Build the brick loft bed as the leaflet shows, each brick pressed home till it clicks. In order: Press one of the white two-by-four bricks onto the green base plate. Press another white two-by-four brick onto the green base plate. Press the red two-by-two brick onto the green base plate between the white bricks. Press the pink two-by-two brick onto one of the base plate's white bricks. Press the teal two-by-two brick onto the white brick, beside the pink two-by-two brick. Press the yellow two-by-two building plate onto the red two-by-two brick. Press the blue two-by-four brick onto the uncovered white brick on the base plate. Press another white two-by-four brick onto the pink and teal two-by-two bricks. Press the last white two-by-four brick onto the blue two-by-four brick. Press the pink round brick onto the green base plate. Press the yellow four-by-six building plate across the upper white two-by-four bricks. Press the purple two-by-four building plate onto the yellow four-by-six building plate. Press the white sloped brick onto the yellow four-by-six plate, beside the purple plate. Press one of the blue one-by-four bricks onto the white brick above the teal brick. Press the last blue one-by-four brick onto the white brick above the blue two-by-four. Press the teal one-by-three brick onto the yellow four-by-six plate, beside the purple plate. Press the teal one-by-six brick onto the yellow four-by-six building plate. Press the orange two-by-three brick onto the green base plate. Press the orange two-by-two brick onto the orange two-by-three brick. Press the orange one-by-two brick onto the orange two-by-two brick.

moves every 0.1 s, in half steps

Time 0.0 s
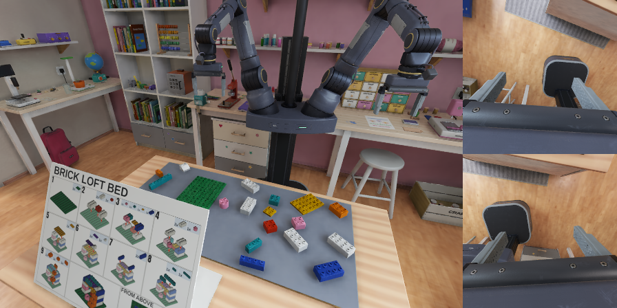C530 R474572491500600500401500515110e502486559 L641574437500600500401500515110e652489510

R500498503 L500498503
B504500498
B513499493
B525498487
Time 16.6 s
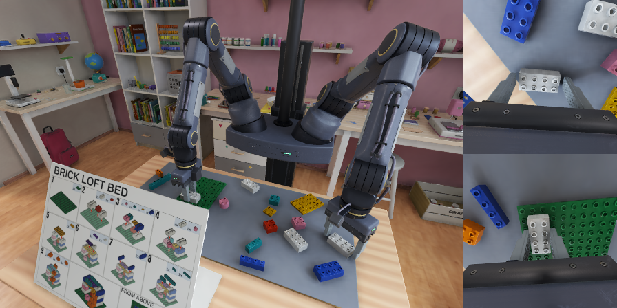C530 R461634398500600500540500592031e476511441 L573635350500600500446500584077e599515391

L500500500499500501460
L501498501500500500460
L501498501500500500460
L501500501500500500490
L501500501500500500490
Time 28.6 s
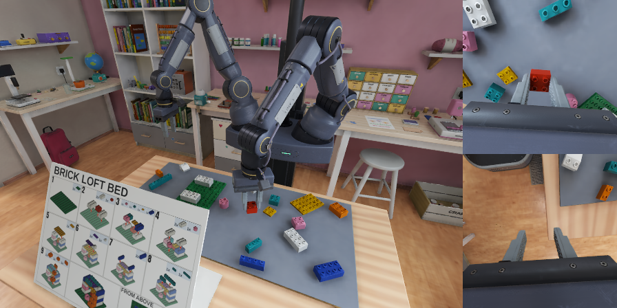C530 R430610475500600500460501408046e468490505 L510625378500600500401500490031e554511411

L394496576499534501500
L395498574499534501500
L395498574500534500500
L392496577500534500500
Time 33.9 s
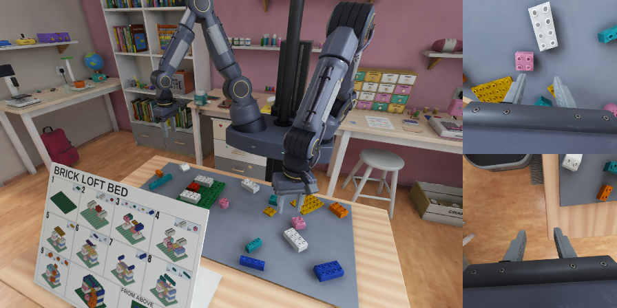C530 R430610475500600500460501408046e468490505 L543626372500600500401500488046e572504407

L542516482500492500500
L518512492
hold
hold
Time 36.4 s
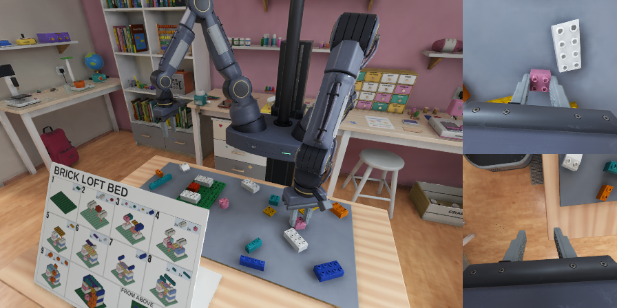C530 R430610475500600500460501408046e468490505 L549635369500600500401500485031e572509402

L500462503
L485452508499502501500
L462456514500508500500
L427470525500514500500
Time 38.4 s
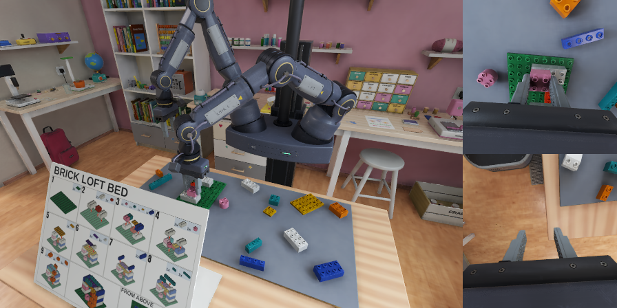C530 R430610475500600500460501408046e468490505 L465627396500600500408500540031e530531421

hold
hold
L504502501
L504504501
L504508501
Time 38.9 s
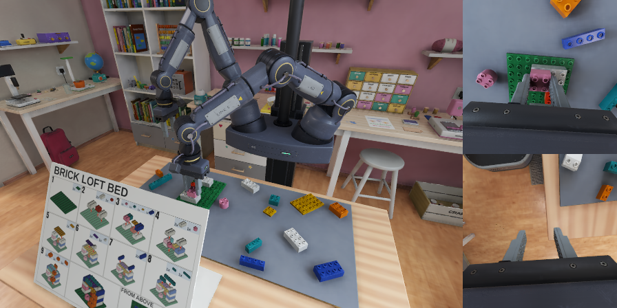C530 R430610475500600500460501408046e468490505 L465627396500600500408500540031e530531421

L503508500
L503506500
hold
hold
L504512501500500497500
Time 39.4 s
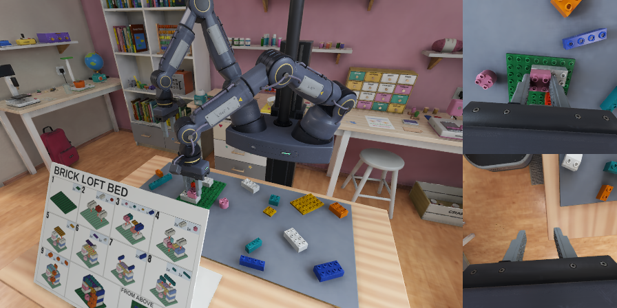C530 R430610475500600500460501408046e468490505 L465628396500600500408500540031e530532421

L507522501
L510530504
L511534502501500499500
L513532504
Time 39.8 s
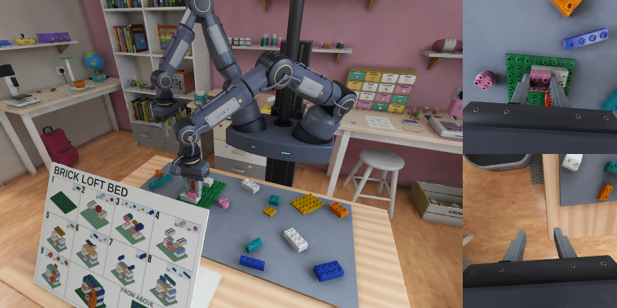C530 R430610475500600500460500408046e468490505 L465629396500600500408500540031e529533421

hold
L511532502501500496500
hold
hold
L507516501501500499500
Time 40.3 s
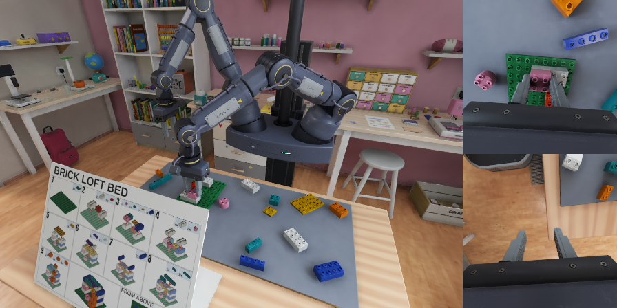C530 R430610475500600500460500408046e468490505 L465629396500600500408500540031e529533421

L504504501500500500512
L503500500
hold
hold
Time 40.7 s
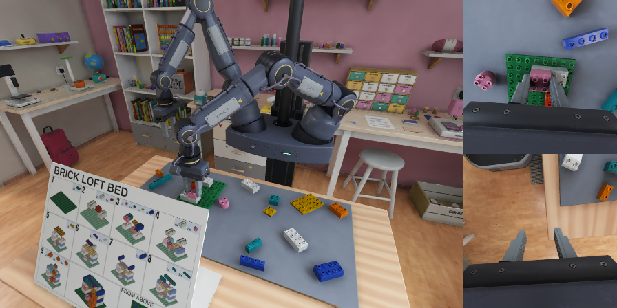C530 R430610475500600500460501408046e468490505 L465629396500600500408500540031e530532421

hold
hold
hold
hold
L500478503
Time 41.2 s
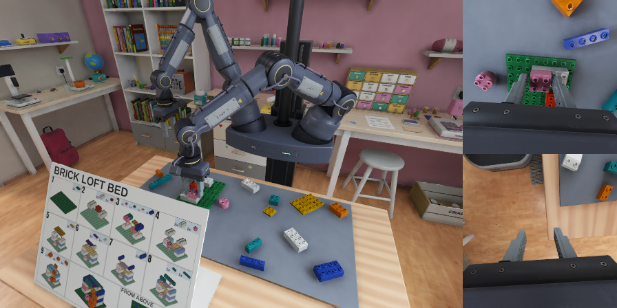C530 R430610475500600500460501408046e468490505 L465629396500600500408500540043e529532421

R506500500 L501458501500500500503
R519502488499500501500 L524448492500502500500
R540504472 L555456483500506500500
R568508451 L588468470500508500500
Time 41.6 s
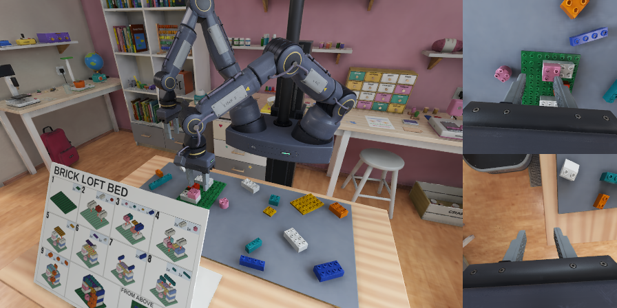C530 R433611472500600500460500408046e469490505 L470620394500600500409500542046e535524420

R590512433 L611480464500510500500
R605514423 L625486458500510500500
R609514421 L625486458500512500500
R606514424 L623486459500512500500
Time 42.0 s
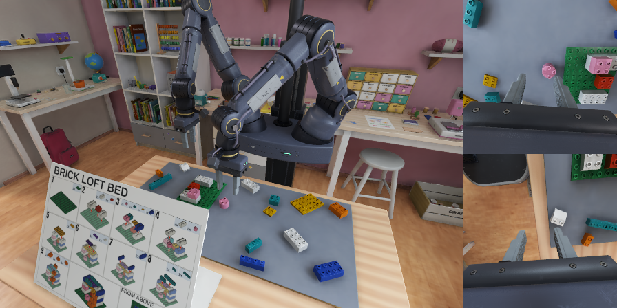C530 R454613456499600500461500408046e466491500 L495617386500600500413500549046e551511414

R606514424 L623484459500512500500
R605514423 L623484459500510500500
R606516421 L623486459501510499500
R606516421 L622486458501510499500
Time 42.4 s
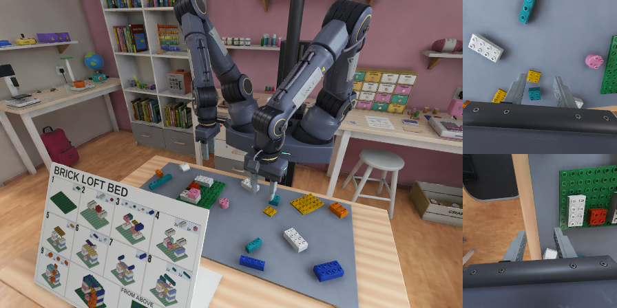C530 R479617437499600500461500408046e463494483 L524613375500600500418500557046e569503410

R606514424e508526398 L620486459500512500500
R604512424e519528400 L619486461499512499500
R604514424e535528401 L622486461499510499500
R604514424e546530404 L623486459500510500500
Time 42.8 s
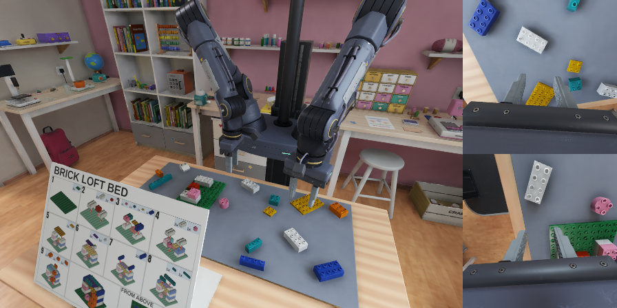C530 R501621421499600500460500408046e467500460 L550610366499600500423500563046e587499409

R604514424499500499500e554532410 L619486461501510499500
R606514421 L617486459501510499500
R605516423 L608490464499510499500
R604514424 L577500476499508499500
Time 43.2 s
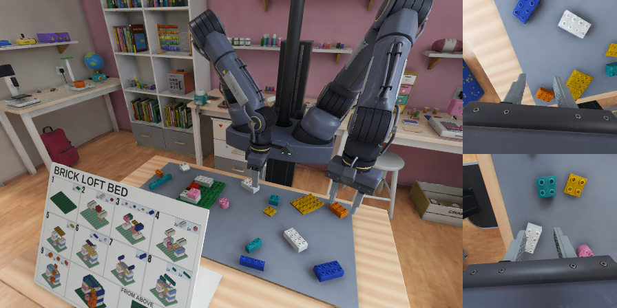C530 R523624404499600500460500408046e480508441 L573608358500600500427500569046e601498409

R590514433 L538510489
R564518453 L514510494
R535522475 L504504498500500500500
R514514491
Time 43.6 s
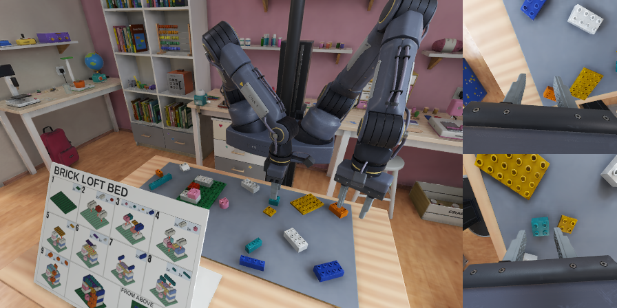C530 R534628395500600500460500408046e491516431 L576610357500600500428500570046e603499408

hold
hold
hold
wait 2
R499500501 L499500504
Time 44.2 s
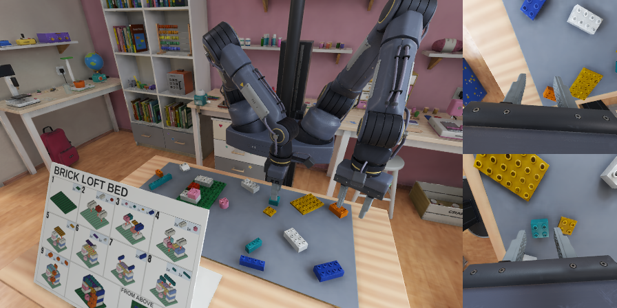C530 R535628395500600500460500408046e491516431 L576610357500600500428500570046e603499408

R497500503
hold
R499498501 L499498501
hold
hold
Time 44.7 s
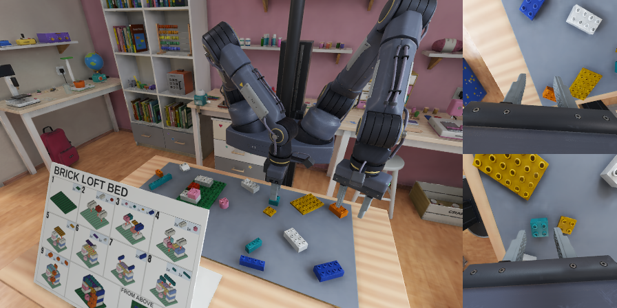C530 R534628395500600500460500408046e491516431 L576610357500600500428500570046e603499408

R501512501
R501528501
R501534501
R501530501
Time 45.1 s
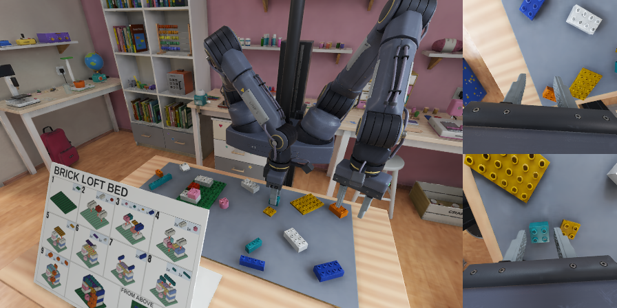C530 R534633395500600500460500408046e492518429 L576610357500600500428500570046e603499408

R501518501
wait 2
R499500501500500500460
R499500501500500500460
R500500503500500500460
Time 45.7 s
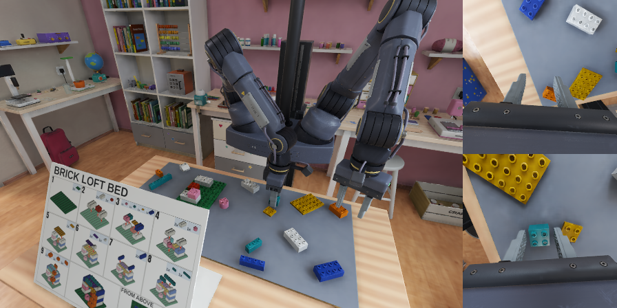C530 R534636394500600500460500408046e492520428 L576610357500600500428500570046e603499408

hold
R501498501500500500463
hold
hold
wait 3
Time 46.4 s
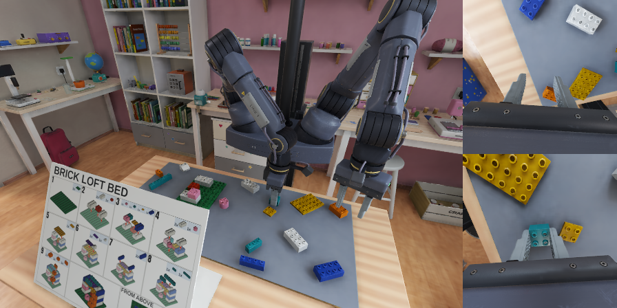C530 R535635395500600500460500408031e492520428 L576610357500600500428500570046e603499408

R500476503
R497454503
R486436503
R469434504
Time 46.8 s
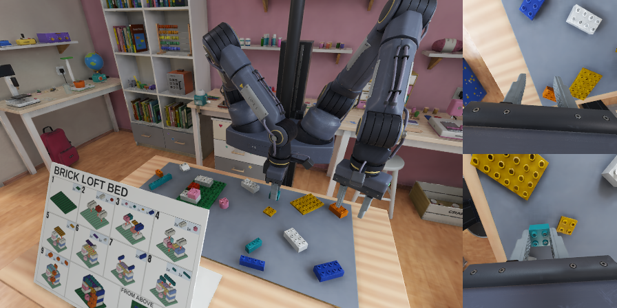C530 R534627395500600500460500408031e490515432 L576610357500600500428500570046e603499408

R434450504
R403472508
R379484510
R373486510e418490549
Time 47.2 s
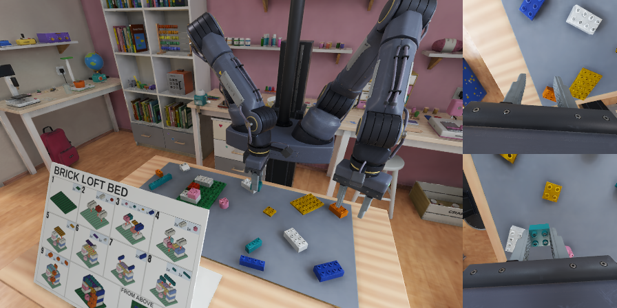C530 R515620396500600500460500408031e477510441 L576610357500600500428500570046e603499408

R369488509
R370488510
R369486511
R365486510
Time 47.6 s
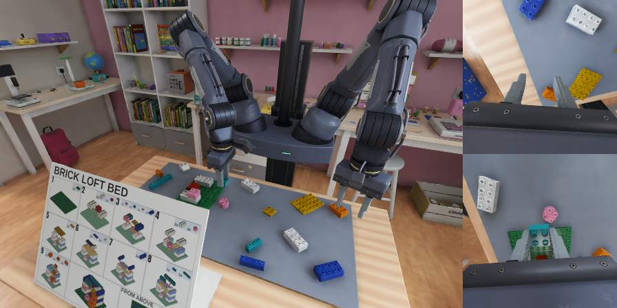C530 R487617398500600500460500408031e462508453 L576610357500600500428500570046e603498408

R369492509
R374498508
R397508508
R422520507
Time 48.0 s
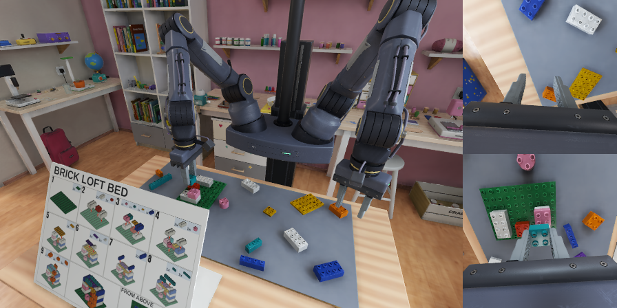C530 R460617400500600500460500408031e452510461 L575610357500600500428500570046e603498408

R466540504
R499550501
R511540500
R507518501
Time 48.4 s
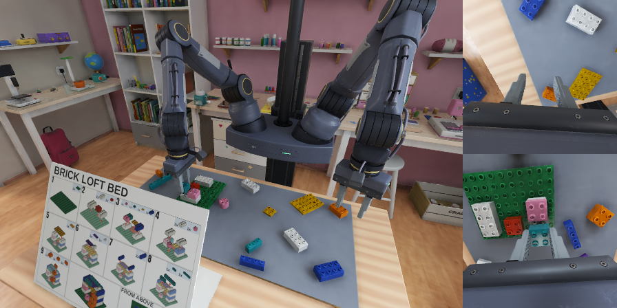C530 R457625400500600500460500408031e450515458 L575610357500600500428500570046e603498408

R504504501
hold
hold
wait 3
R503498500
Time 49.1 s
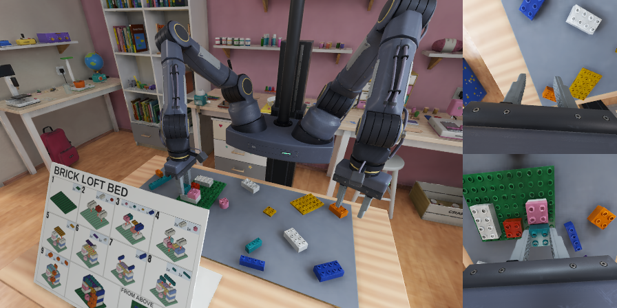C530 R457627400500600500460500408031e450515458 L575610357500600500428500570046e603498408

hold
hold
hold
R504502501
R507508501
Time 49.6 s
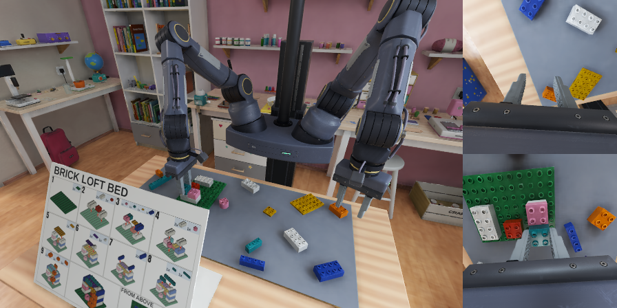C530 R457627400500600500460500408031e450515457 L575610357500600500428500570046e603498408

hold
R504504501
R501504501
R501506501
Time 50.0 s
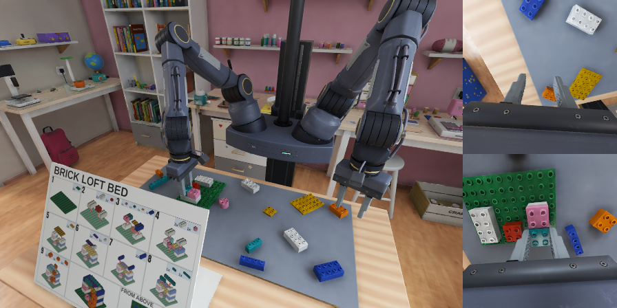C530 R458628400500600500460500408031e450516456 L575610357500600500428500570046e603498408

hold
hold
R502510504
R503516506501500499500
R502522507
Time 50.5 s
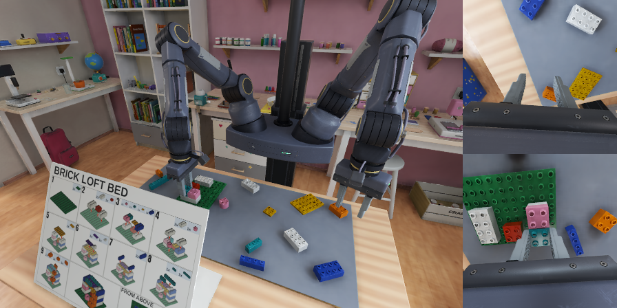C530 R458629400500600500460500408031e450516456 L576610357500600500428500570046e603498408

R502526510
R502524510
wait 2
R502512504
R501502501500500500512
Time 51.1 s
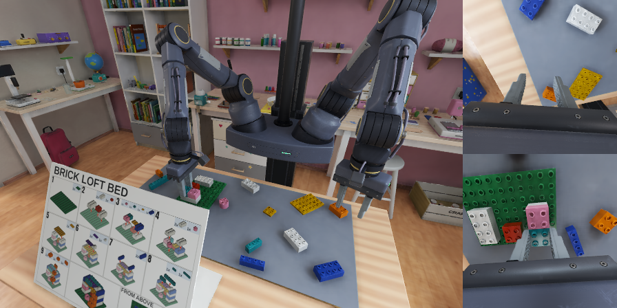C530 R458629400500600500460500408031e450517456 L576610357500600500428500570046e603499408

R501500501
hold
hold
hold
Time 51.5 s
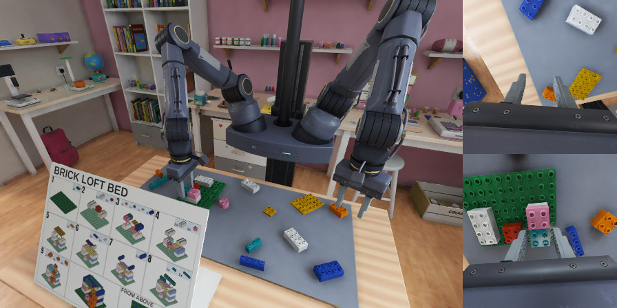C530 R458629400500600500460500408043e450517456 L575610357500600500428500570046e603499408

hold
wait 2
R501480499 L486504509
R501462501500502500503 L467512521
R494458521500506500500 L440520537
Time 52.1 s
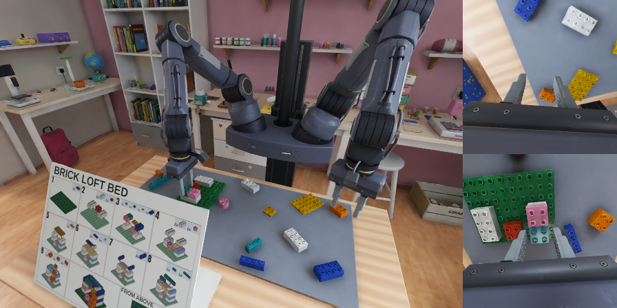C530 R458627399500600500460500408043e450515458 L573610358500600500428500570046e601498408

R483460547500510500500 L417528548
R469468580500514500500 L404532553
R460472602500518500500 L400534557
R456474612500520500500 L401532558
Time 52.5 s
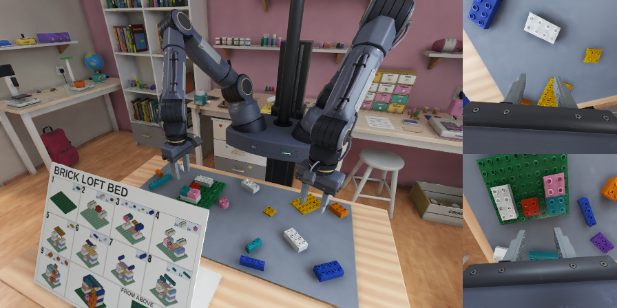C530 R452619414500600500451500413046e451506472 L553618369500600500428500570046e589500407

R454474616500520500500 L400534560
R457476613501520499500 L408532554
R456476615501520499500 L415530547
R456474615500520500500 L442528533
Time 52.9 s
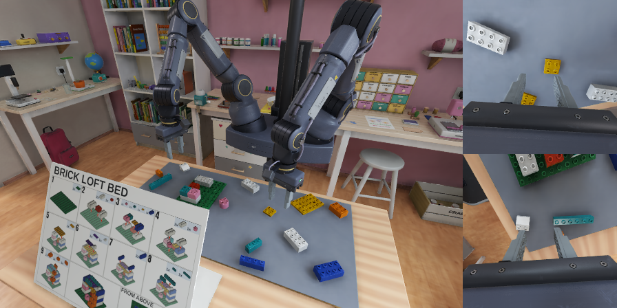C530 R443614436501600500440500420046e456497491 L534624380500600500428500570046e572504407

R457476610501520501500 L472524518
R458476609501520501500 L493516507
R466482595500516500500
R475494567500512500500
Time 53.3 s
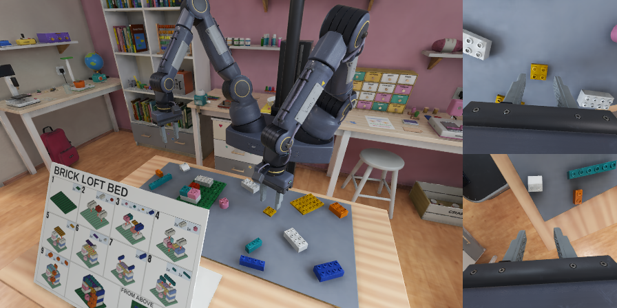C530 R434609459500600499429500430046e465491503 L528628383500600500428500570046e567506407

R487506537503506500500
R496508516
hold
hold
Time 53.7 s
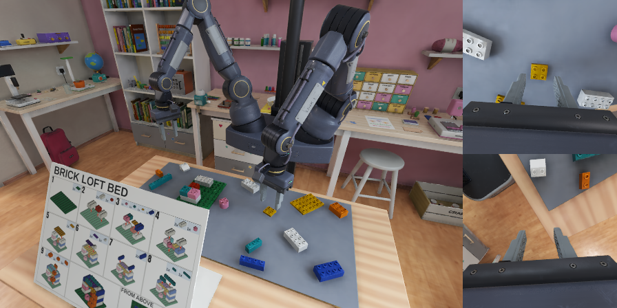C530 R431610466500600500426500433046e465491504 L528628383500600500428500570046e568506407

hold
hold
hold
L504500498
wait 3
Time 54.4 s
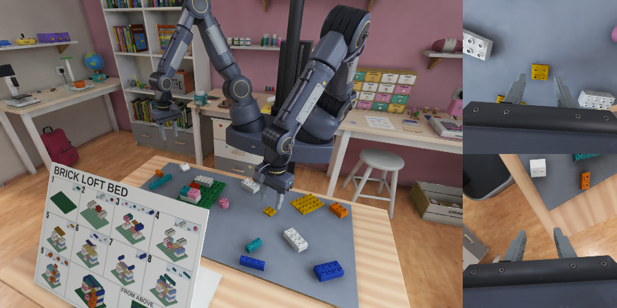C530 R431610466500600500426500433046e465491504 L529629383500600500428500570046e568506407

L501514501
L501530501
L503540500
L503536500
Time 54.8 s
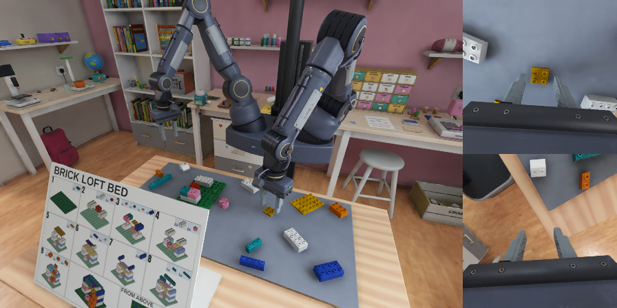C530 R431610466500600500426500433046e465491504 L529633383500600500428500570046e565509405

L500522500
hold
hold
L504498501500502500460
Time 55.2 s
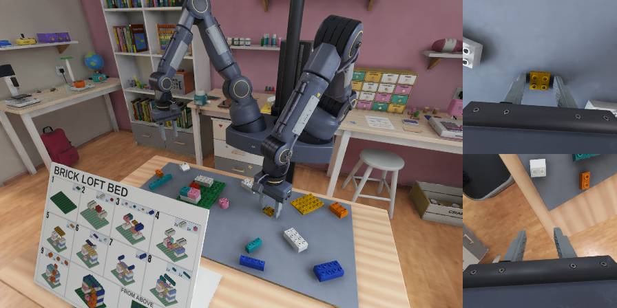C530 R431610466500600500426500433046e465491504 L528637383500600500428500570046e563511404

L504498501500502500460
L501500501500500500460
L501500501500500500463
hold
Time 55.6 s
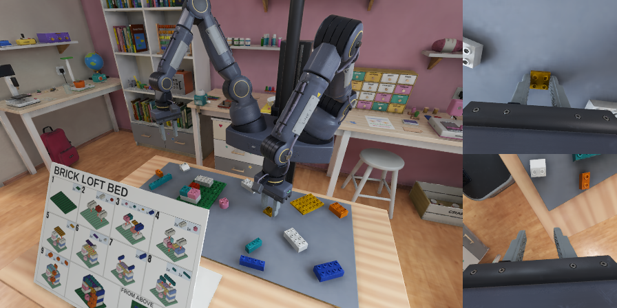C530 R431610466500600500426500433046e465491504 L529637383500600500429500570031e564511404

hold
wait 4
L501480501
L499462501500498500500
L486452506499496501500
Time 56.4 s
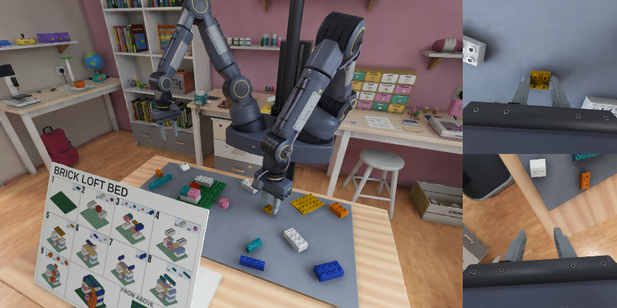C530 R431610466500600500426500433046e465491504 L528633383500600500428500570031e565509405

L469458515500494500500
L439470528500490500500
L412486538500486500500
L395494545500484500500
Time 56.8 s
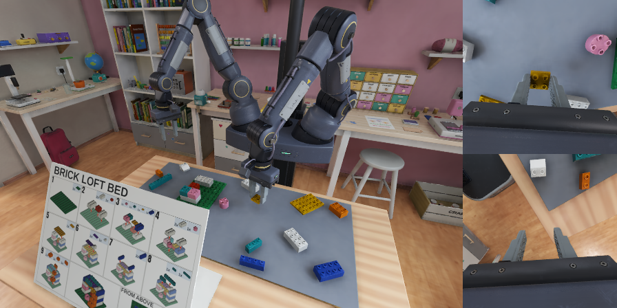C530 R431610466500600500426500433046e465491504 L516627388500600500424500565031e560507411

L390496548500482500500
L388496549499482501500
L388494549500482503500
L390494548500482503500
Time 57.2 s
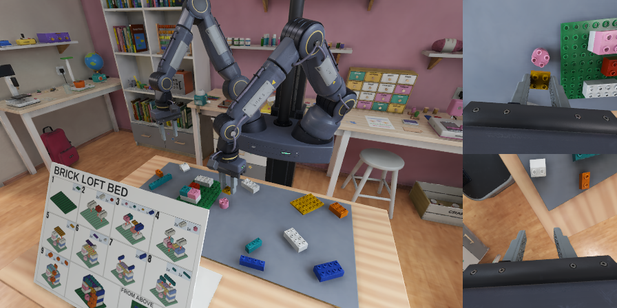C530 R431610466500600500426500433046e465491504 L495626397500600500417501555031e544513420

L393494547500482500500
L393496547500484500500
L400498543500484503500
L429506532500488503500
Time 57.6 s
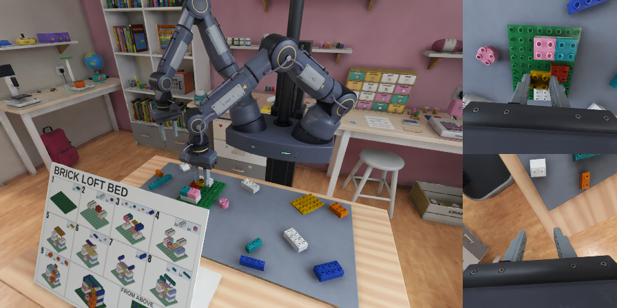C530 R431610466500600500426500433046e465491504 L469625408500600500409500542031e531523428

L460514520499494501500
L483514509
L496510502
hold
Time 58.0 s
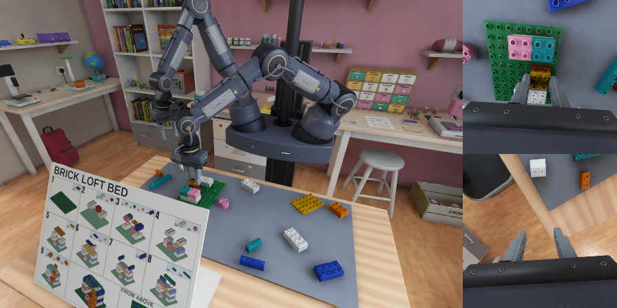C530 R431610466500600500426500433046e465491504 L463628411500600499408500540031e527528430

hold
hold
L501502501
L500504500500498500500
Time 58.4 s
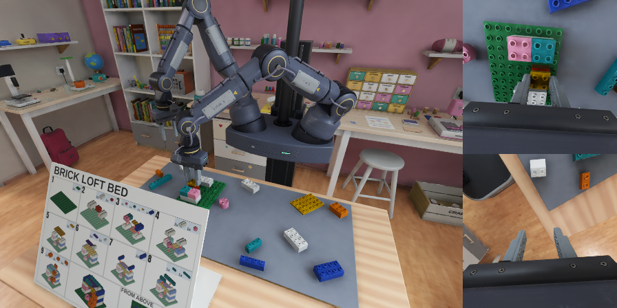C530 R431610466500600500426500433046e465491504 L463629411500600500408500540031e527528430

L501508499
L503508500
L503506500
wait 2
L504512501
L507522501501500499500
